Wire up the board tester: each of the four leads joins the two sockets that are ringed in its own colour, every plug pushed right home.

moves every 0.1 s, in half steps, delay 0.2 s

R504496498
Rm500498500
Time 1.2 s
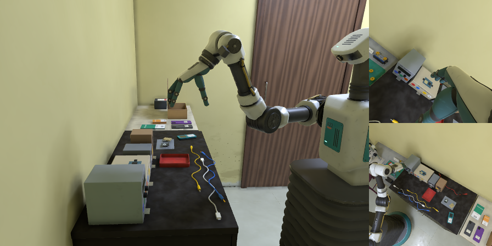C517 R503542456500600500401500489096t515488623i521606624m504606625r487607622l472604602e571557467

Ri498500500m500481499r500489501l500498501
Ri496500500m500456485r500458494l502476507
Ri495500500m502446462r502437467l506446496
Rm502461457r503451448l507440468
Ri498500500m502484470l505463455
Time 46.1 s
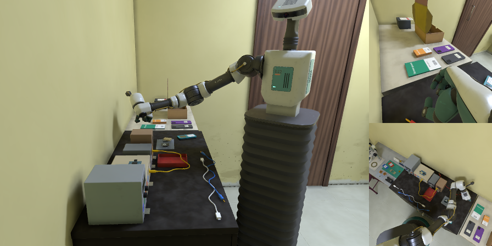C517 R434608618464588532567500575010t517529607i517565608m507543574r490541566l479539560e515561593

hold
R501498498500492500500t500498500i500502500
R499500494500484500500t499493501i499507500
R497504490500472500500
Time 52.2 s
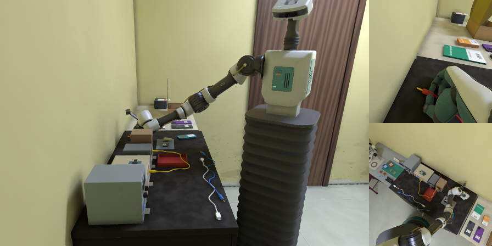C517 R422632610452587505510500600000t518535605i519555607m507545563r490542556l478541551e521571592

R505426494505502504500t501502500i501497499r500501500
R505410486513506512500t500501500i500498499m500499501r500500501l500500501
R507404480522510521500t500503499i500497498m500499502
R508402476528512526500m500500501
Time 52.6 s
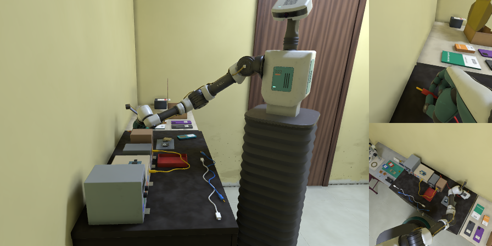C517 R422622610450586507511498599000t518535606i519555608m507545563r490543556l478542551e522568599

R506402475529512529500t501504498i501496497r500500499
R505404476527510530500t501505498i501495497m500500499l500500499
R504400478527508530500m500500499r500501499
R505394479523506529500t500506497
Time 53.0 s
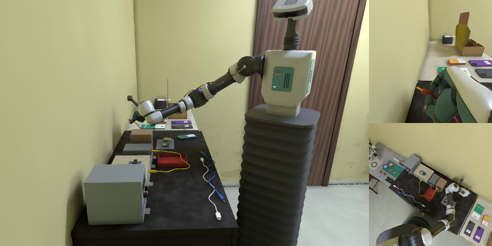C517 R423605607439576524519485597000t518535606i519555607m507545564r490542557l478542552e521566601

R504388478517506530500t500507497i501493496
R503386480515504531500
R503386482512502531500t501507497
R502388484512500531500
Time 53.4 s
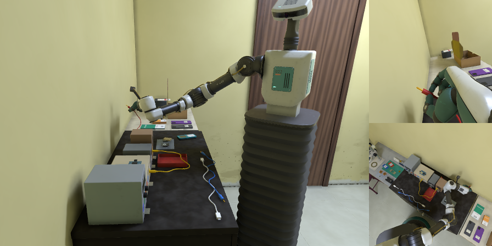C517 R422585603427558537527475593000t518535606i519555607m507545563r490543556l478542551e520565600

R501388486512500534500t500506498i501494497
R501390486514500535500t501504499i501496498
R503392485514500535500t500503499m500500501r500500501l501500501
R505394484514498535500m500500502r500499502
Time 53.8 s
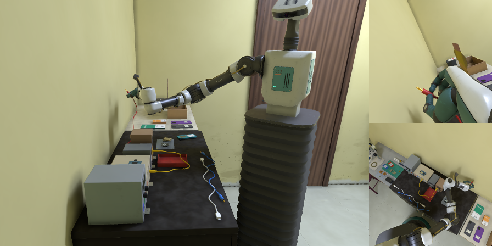C517 R422562600417538542534474590000t518535606i519555608m507545563r490543556l478542551e518560602

R506392482514498535500l501499502
R505394479515498533500i500497498
R508392476516498532500
R513392469514498528500i501496498m500499501
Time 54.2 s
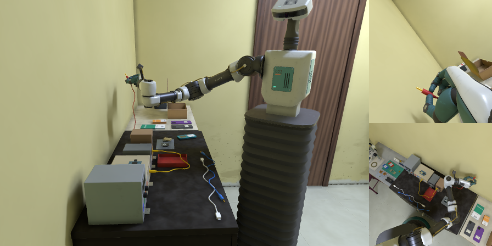C517 R422538597410510543540474588000t518535606i519555608m507545565r490542558l479541553e515556602

R519392464512498524500
R530396450508496516500
R540410435504494508500
R547430426500486503500t501503499m500501499
